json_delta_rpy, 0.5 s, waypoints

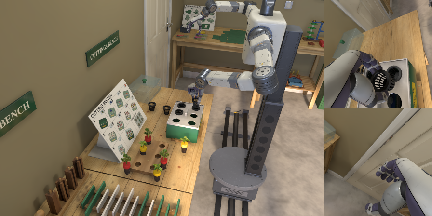R 500 -384 1181, 0 0 -100, 100 0 0, 65, tips 15 7 125, 21 87 125, 4 87 125, -12 88 122, -27 88 109. L 357 309 990, 0 0 -100, -48 88 0, 43, tips 15 -18 124, 24 -76 125, 6 -76 125, -10 -43 56, -22 -42 51. Base. Camera 230 1631 1771, 21 -81 -54, -97 -26 2

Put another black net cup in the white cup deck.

{"right": {"position": {"x": -0.7, "y": 0.8, "z": 0.4}, "rotation": {"roll": -0.1, "pitch": 0.0, "yaw": 0.0}, "thumb": {"thumb_x": 0.1, "thumb_y": -0.3, "thumb_z": 0.0}, "index": {"index_x": 0.0, "index_y": 0.1, "index_z": 0.0}, "middle": {"middle_x": 0.0, "middle_y": 0.1, "middle_z": 0.0}, "ring": {"ring_x": 0.0, "ring_y": -0.2, "ring_z": 0.0}, "little": {"little_x": -0.4, "little_y": 1.7, "little_z": 0.0}}, "left": {"position": {"x": 2.1, "y": 41.5, "z": -22.2}, "rotation": {"roll": 0.1, "pitch": 0.1, "yaw": -3.9}, "grip": 0.30, "thumb": {"thumb_x": 1.4, "thumb_y": -10.8, "thumb_z": -1.4}, "index": {"index_x": -0.7, "index_y": 6.1, "index_z": -0.9}, "middle": {"middle_x": 0.6, "middle_y": 5.3, "middle_z": -1.7}, "ring": {"ring_x": -0.3, "ring_y": 0.5, "ring_z": 0.2}, "little": {"little_x": 0.5, "little_y": 0.4, "little_z": 0.2}}, "base": {"forward": 0.0, "left": -0.4, "turn_left": 0.0}}
